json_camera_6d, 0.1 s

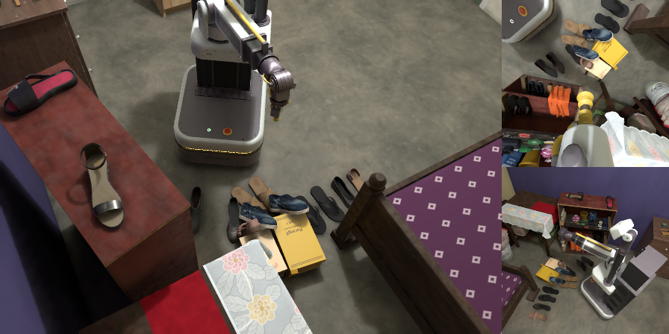R 95 -180 1594, -4 56 83, 94 31 -16, 40. Camera 2079, 6 -52 -85
{"arm": {"position": [0.095, -0.180, 1.594], "rotation": [0.342, -0.771, 0.538, 0.939, 0.305, -0.159], "gripper": 0.040}}

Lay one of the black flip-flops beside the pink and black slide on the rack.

{"arm": {"position": [0.146, -0.168, 1.623], "rotation": [0.218, -0.807, 0.548, 0.975, 0.201, -0.092], "gripper": 0.040}}
